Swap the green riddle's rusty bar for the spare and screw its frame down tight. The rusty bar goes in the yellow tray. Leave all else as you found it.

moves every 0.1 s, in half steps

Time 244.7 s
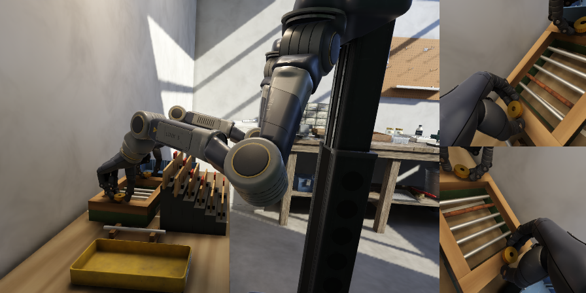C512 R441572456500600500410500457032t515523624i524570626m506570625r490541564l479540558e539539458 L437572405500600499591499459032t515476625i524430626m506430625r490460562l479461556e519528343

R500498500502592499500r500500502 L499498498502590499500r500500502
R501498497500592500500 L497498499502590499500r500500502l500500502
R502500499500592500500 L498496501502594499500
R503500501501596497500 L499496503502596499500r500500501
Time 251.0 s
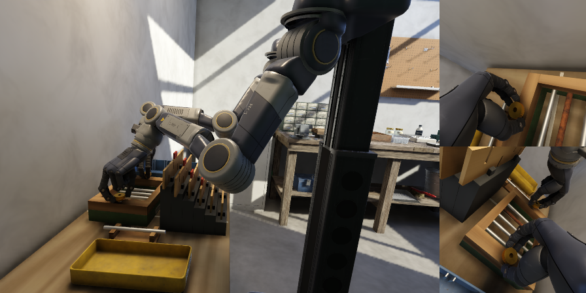C512 R440572455500600500495500400029t515525624i524569626m506569626r490543556l478542551e512527467 L436572405500600500580500560029t516476624i524432626m507431625r490457556l478458551e510534363

R503498501500602500500i500502500r500498504 L503498501500604500500i500498500r500502503l500501503e555502430
R501498502500602500500r500497505l501498505e584538467 L503498501500604500500t499501500m500499500r500503504
R503498501500602500500r500499506l500499503 L502498499500602500500r500502507l501502506
R503498501500600500500 L502500499500600500500l501501504e503454430
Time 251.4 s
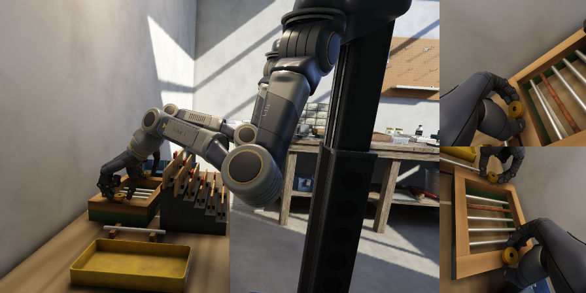C512 R441572456500600500426500433033t515523624i524571626m506571626r490540561l478540555e531537460 L437571405500600499599500486032t516477624i524430626m507429625r490460560l478460554e519532348

R502498499500596500500r500500504l501498503e563510475 L502500499502596499500r500500504l500500503
R502500499500592500500r500500502l501498503 L500500500502592499500l500500502
R502500499500588500500r500500502l501499503 L499498498502588499500r500500502l501501502
R502500499500586500500r500500501 L497496499502586499500l501500501
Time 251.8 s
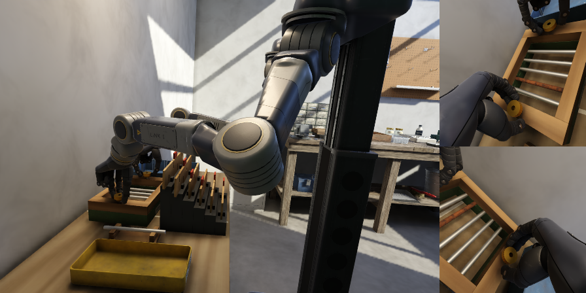C512 R441572456500600500400500498033t515523624i524571626m506571626r490541565l479538558e542538454 L437572405500600499566499425033t515477624i524430626m507429625r490460565l478461558e514520337

R502500499500588500500e502468448 L498496501500588500500l501500501
R502500499499592498500l500500501 L499496503500592500500l500500501
R501500497501598497500 L500496504502598499500
R502498499501600497500 L502498504502600499500
